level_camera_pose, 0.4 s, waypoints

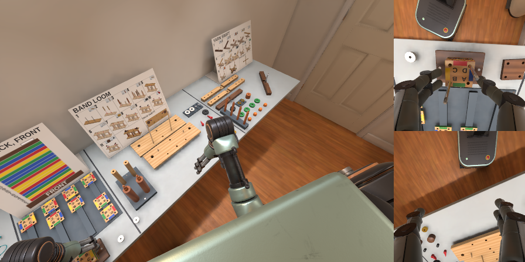R 70 652 324, 0 100 0, -92 0 -38, 126, tips 0 -75 146, 12 74 147, -12 74 147. L -394 735 8, 0 100 -1, -71 0 -70, 64, tips 0 41 146, 12 -40 147, -12 -39 146. Base. Camera 787, 0 80 60, 100 0 0
R518663331500600500408500462126t500500500i500500500m500500500 L401684252500600499429500430064t500500500i500500500m500500500 B500500500

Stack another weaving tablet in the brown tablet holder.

R517663331 L391680269500600499429500430064
